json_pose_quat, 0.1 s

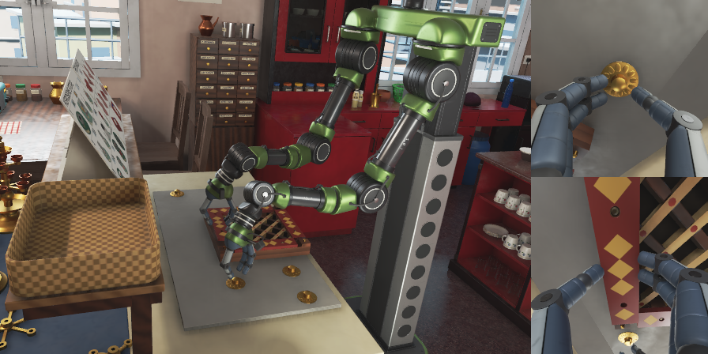R 632 -10 82, 0 0 -100, -100 2 0, 38, tips 0 -27 145, 12 29 146, -12 28 146. L 636 254 57, 0 0 -100, 87 50 0, 27, tips 0 23 145, 12 -22 147, -12 -21 147. Base. Camera 961 1331 808, -31 -87 -37, -95 31 8
{"right": {"position": [0.632, -0.010, 0.082], "rotation": [0.002, 0.701, -0.714, 0.001], "gripper": 0.038, "thumb": [0.000, -0.027, 0.145], "index": [0.012, 0.029, 0.146], "middle": [-0.012, 0.028, 0.146]}, "left": {"position": [0.636, 0.254, 0.057], "rotation": [0.001, 0.501, 0.866, 0.000], "gripper": 0.027, "thumb": [0.000, 0.023, 0.145], "index": [0.012, -0.022, 0.147], "middle": [-0.012, -0.021, 0.147]}, "base": [0.000, 0.000, 0.000]}

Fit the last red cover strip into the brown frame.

{"right": {"position": [0.632, -0.011, 0.081], "rotation": [0.003, 0.701, -0.713, 0.001], "gripper": 0.023, "thumb": [0.000, -0.006, 0.137], "index": [0.012, 0.012, 0.141], "middle": [-0.012, 0.010, 0.141]}, "left": {"gripper": 0.028, "thumb": [0.000, 0.023, 0.146], "middle": [-0.012, -0.022, 0.147]}}
